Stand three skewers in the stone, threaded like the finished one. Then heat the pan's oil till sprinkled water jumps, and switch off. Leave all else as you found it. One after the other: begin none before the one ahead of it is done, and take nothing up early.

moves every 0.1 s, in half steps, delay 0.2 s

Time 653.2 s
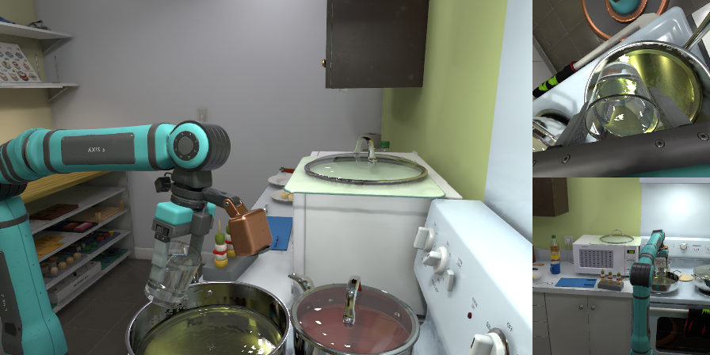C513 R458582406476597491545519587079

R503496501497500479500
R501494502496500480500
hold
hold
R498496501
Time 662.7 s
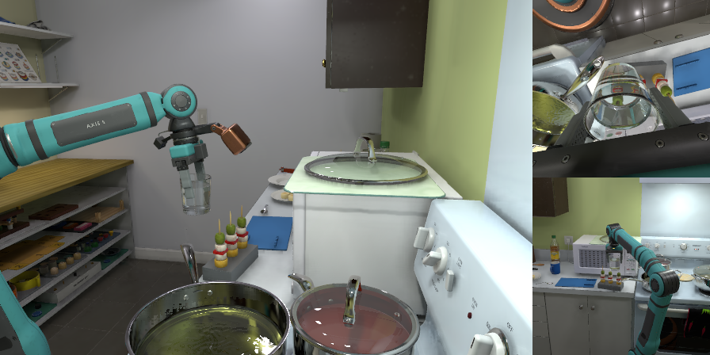C513 R455567494516599497518500598079

R521504626500486500500
R529508625500486500500
R536512622500486500500
R544514618502486499500
R551518615502486499500
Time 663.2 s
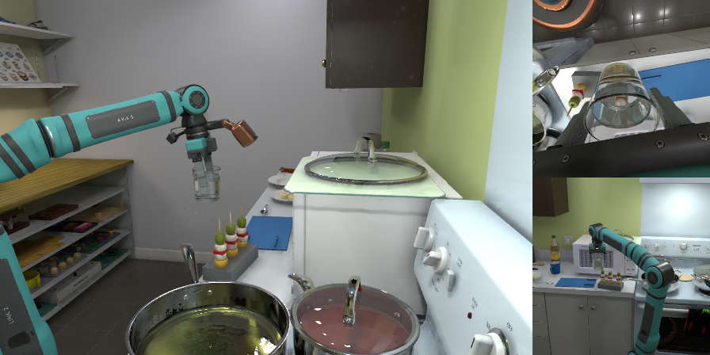C513 R458568519516599498508501600079

R558520610500488500500
R563522608500488500500
R564524605500488500500
R564522605500486500500
R563522603500488500500
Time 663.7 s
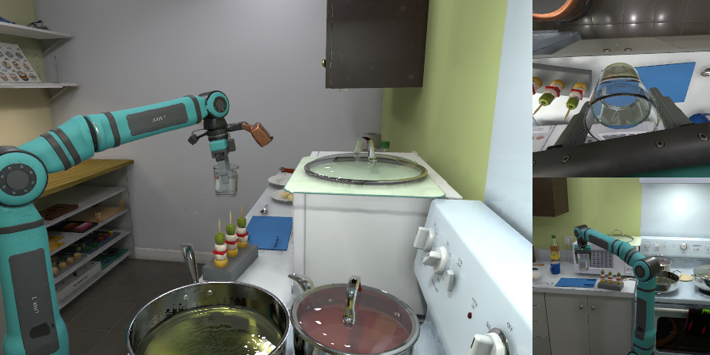C513 R472573547516599500497500600079

R566522604500488500500
R565524602502488499500
R563522603502486499500
R563522603502486499500
R563522603500488500500
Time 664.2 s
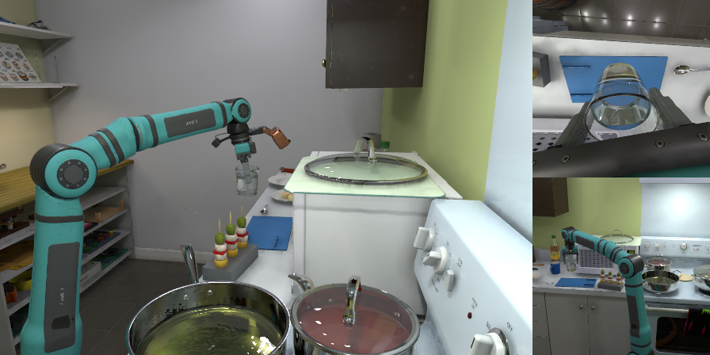C513 R487580571516599502487500599079

R565522602500488500500
R563522603500488500500
R563522603502488499500
R562522601502488499500
R562522601502488499500
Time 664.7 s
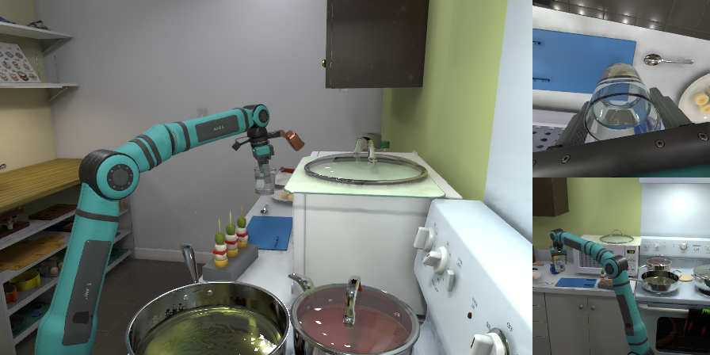C513 R501586595515599503477500597079

R561522598500488500500
R553530586499488498500
R543538566
R525548541502494499500
R512556521
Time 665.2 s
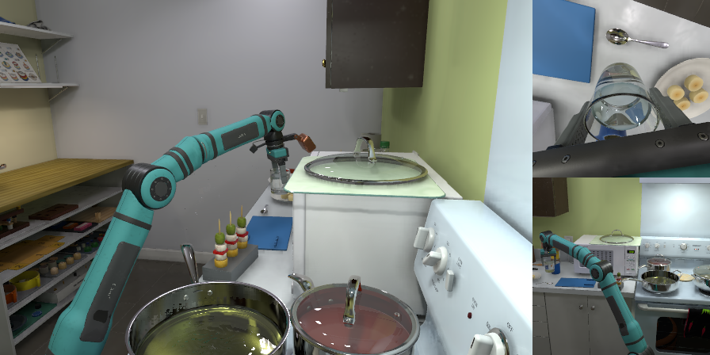C513 R515593617515599504468501595079

R502560505
R500556500
R497542499
R497530499
R497518497
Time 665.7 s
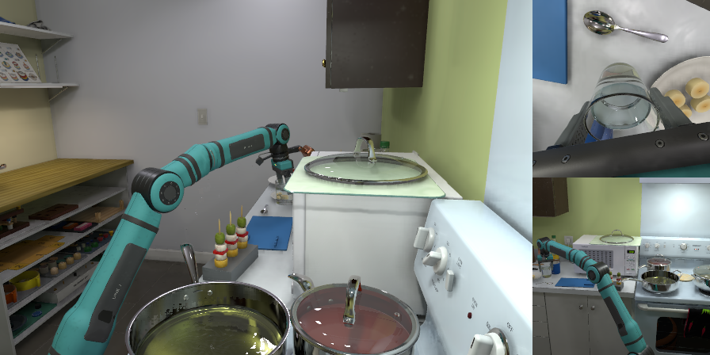C513 R518606621515599506467500594079

R498512496
R498506496
hold
hold
hold
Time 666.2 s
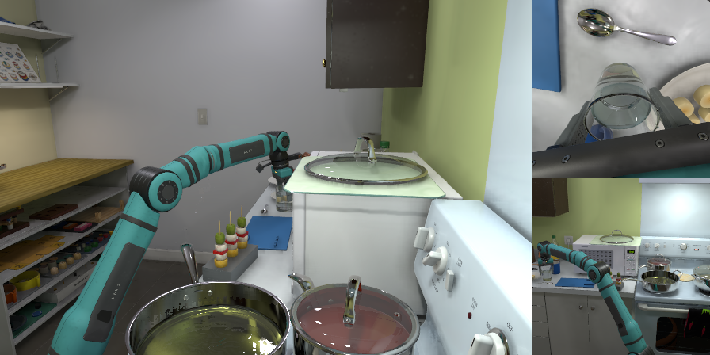C513 R518612621515599506467500594079

hold
hold
R497492497
hold
hold
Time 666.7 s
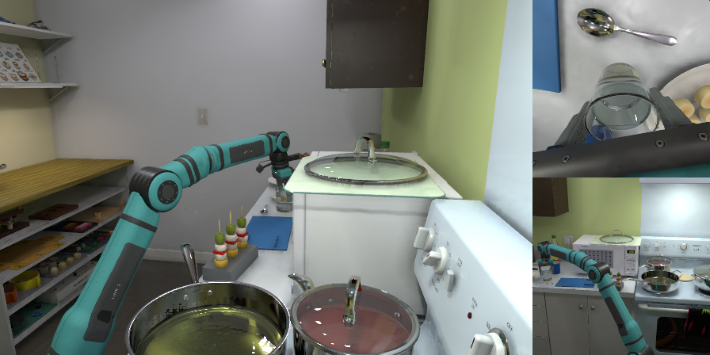C513 R518612621515599506467500594079

R498496496499500498518
hold
hold
hold
R497492499
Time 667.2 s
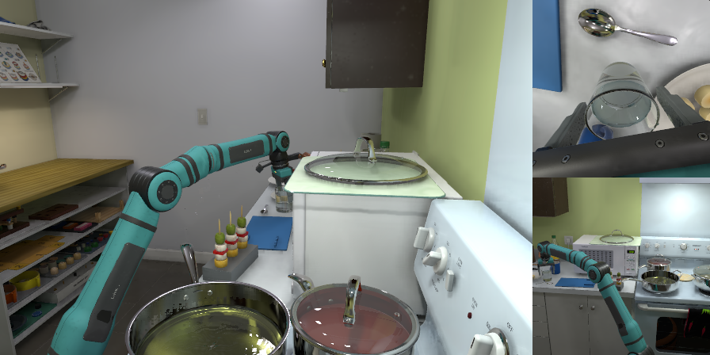C513 R518611621516599505467500594097

R497478499
R497460499
R497446499
R494430496
R489416494
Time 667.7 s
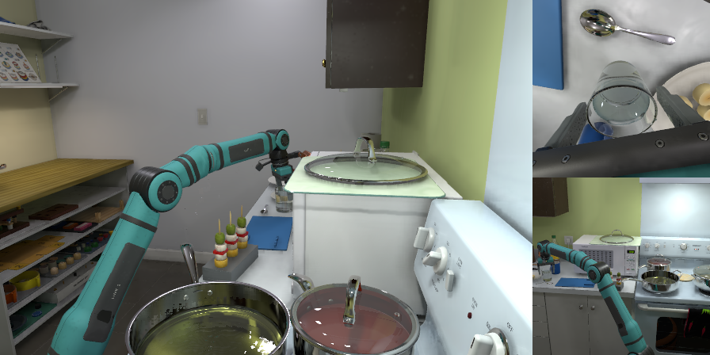C513 R518607621516599505467500594097

R478408479502502499500
R462410458503502497500
R447418434505504496500
R434426415504506494500
R430438406504508494500
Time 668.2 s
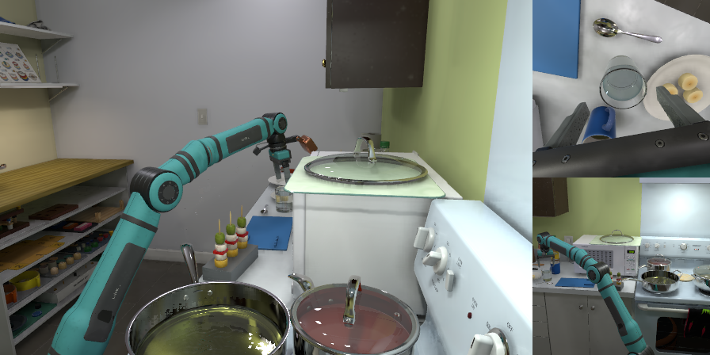C513 R514590617517598506468500595097

R430444402503510492500
R434448396505510491500
R442450390505512491500
R452456381506512489500
R461464377508514488500
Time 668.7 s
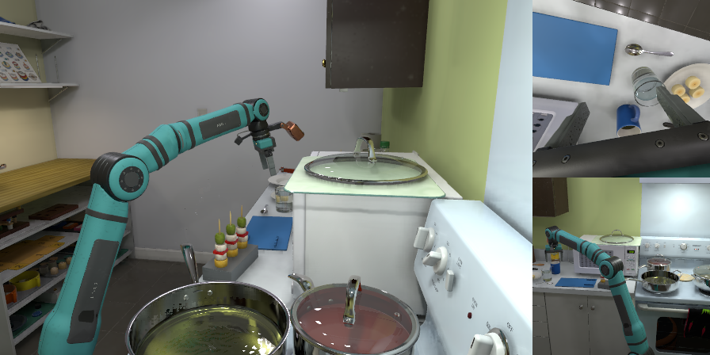C513 R499577596523597508474498597097

R470470373507516486500
R476474371509518485500
R482478370509518485500
R481478368509516485500
R483478368507516486500
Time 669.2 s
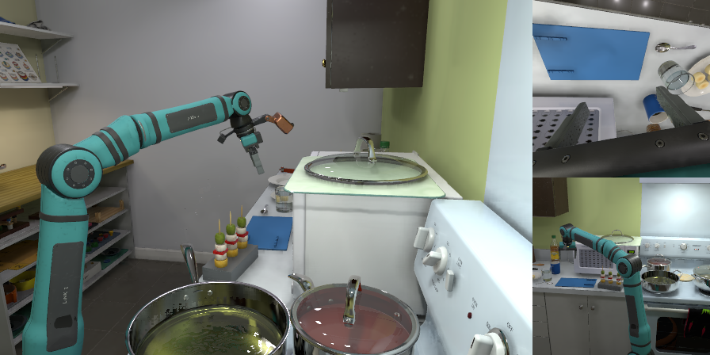C513 R492570568533594511486494599097

R481478368507518486500
R483478368509518485500
R481478368508518483500
R482480366508516483500
R481482368506518484500
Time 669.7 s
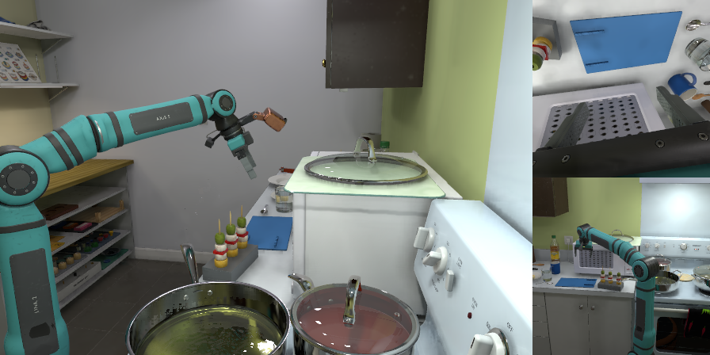C513 R489566539545589512498488599097

R482484366507518486500
R481486368507518486500
R482490366509518485500
R483492368508518483500
R482494366508518483500
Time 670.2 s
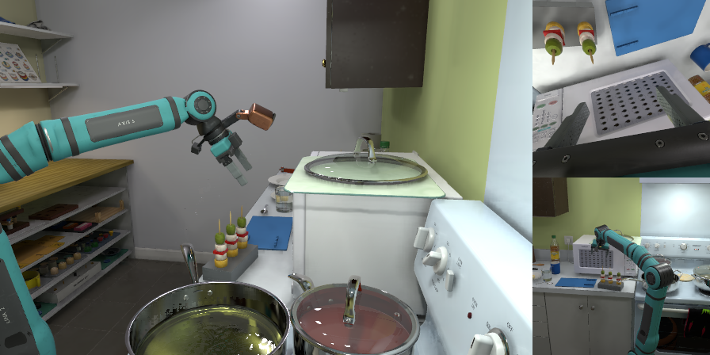C513 R486563512555583511508482598097

R480494367506518484500
R480494367507518486500
R481494368507518486500
R483496368509518485500
R483496368508518483500
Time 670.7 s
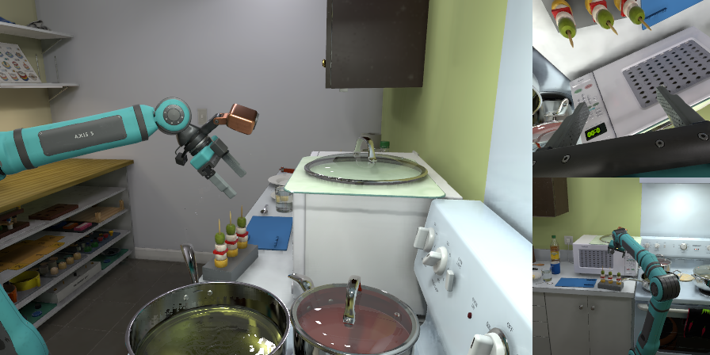C513 R482562483566575508518473595097

R485494369506518484500
R491496371505516487500
R499496374506516489500
R509496373506514489500
R518496374504514489500
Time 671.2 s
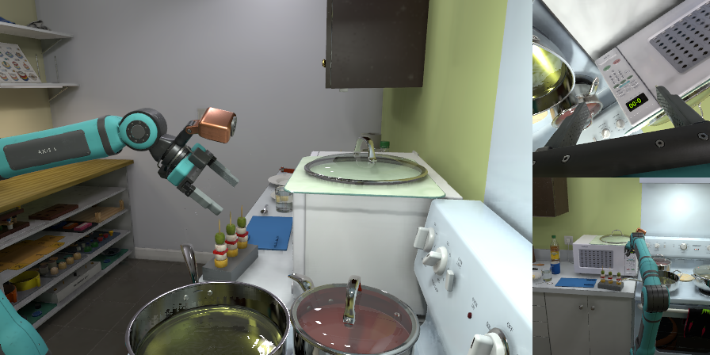C513 R479561450575566504527464589097

R531496372502512490500
R543498374503512492500
R558498378505510491500
R574500386508508492500
R591504400509506491500
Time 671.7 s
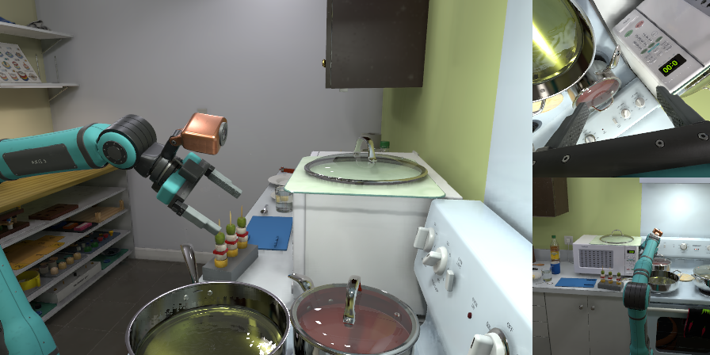C513 R484561423580560499533458585097

R604506419514504492500
R616508440516502491500
R622508455516500491500
R625508466516498491500
R628508472517498490500
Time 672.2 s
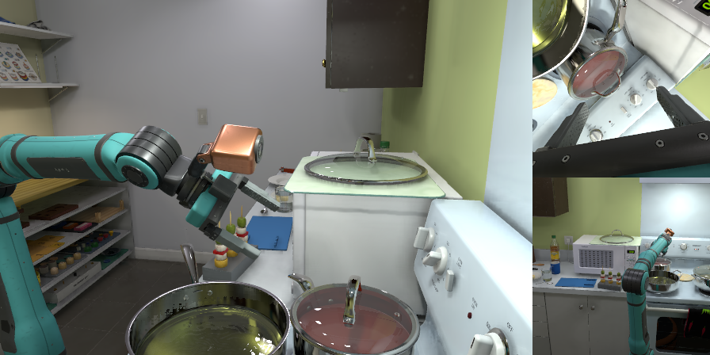C513 R506562404583555502533448579097

R627508474517498490500
R626510473517498490500
R616508475516498491500
R601506477514498492500
R574502485510500493500
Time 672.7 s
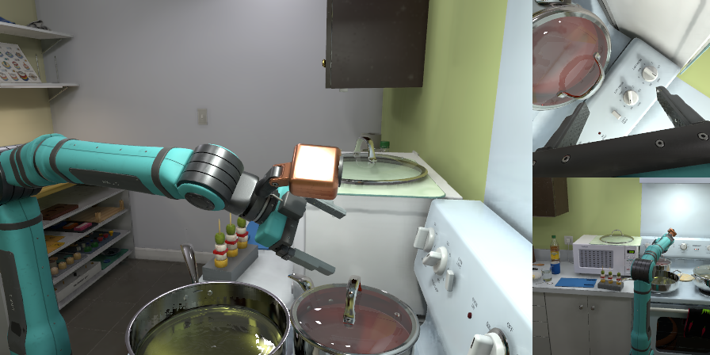C513 R533565398586550510528437572097

R546500490507500495500
R521498497
hold
hold
hold
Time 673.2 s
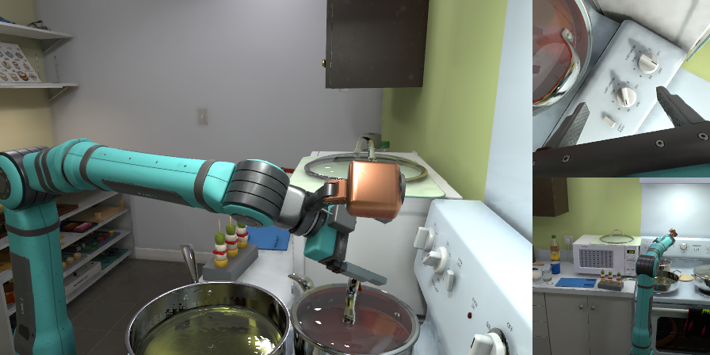C513 R549566394588545514525431567097

hold
hold
R498498505
hold
hold
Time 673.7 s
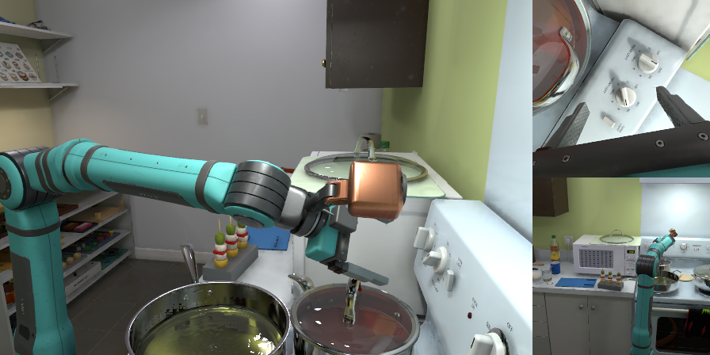C513 R549566394588545514525431567097

R497496503
hold
hold
R499498503500500500460
R507500501500500500460
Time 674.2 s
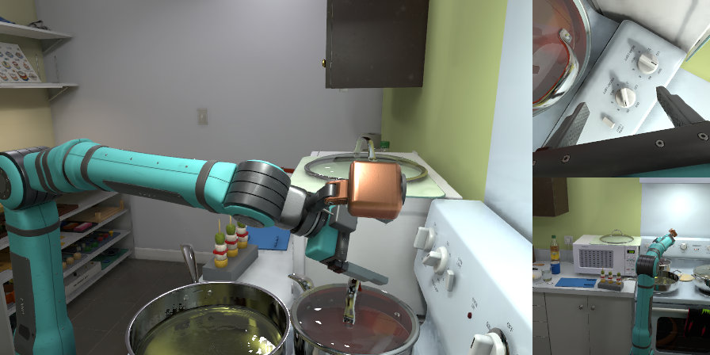C513 R549566394588545514525431567097

R519500498500500500460
R535504495500500500460
R545506493500500500476
R553508492
R553506492
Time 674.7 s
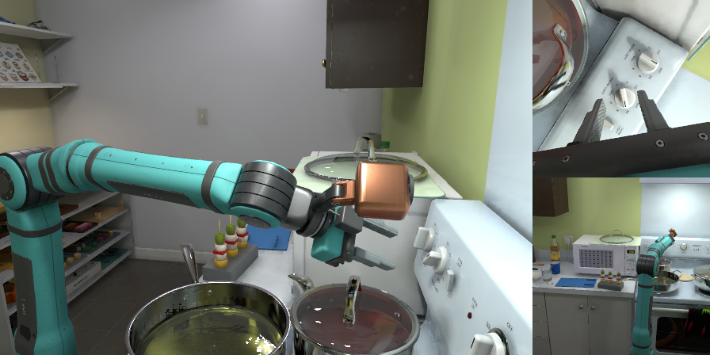C513 R553567394588545514525431567032

R545504493
R534502494
R523500497
R519500498
hold
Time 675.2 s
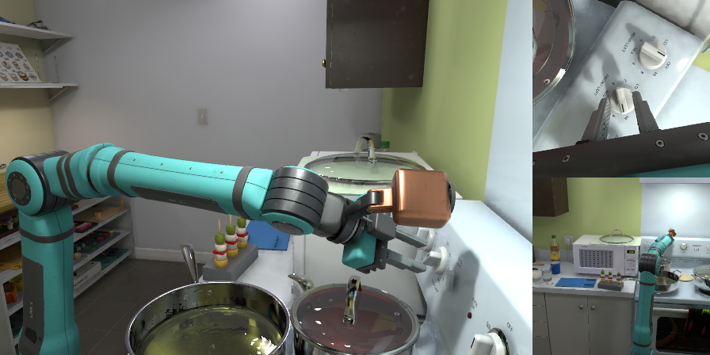C513 R563569392588545514525431567032

hold
hold
hold
R498498501500500500468
hold
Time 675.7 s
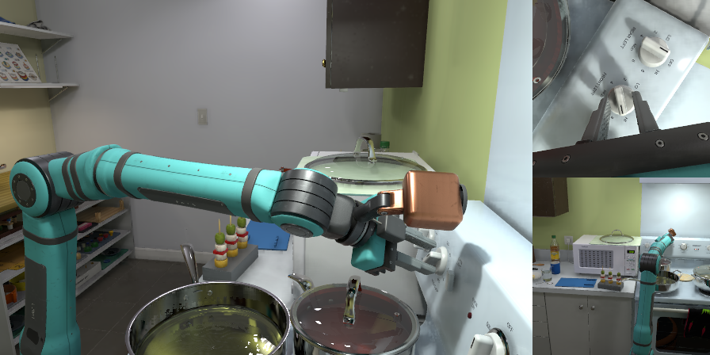C513 R566569391588545514525431567032

hold
hold
hold
hold
R499496503497500499500
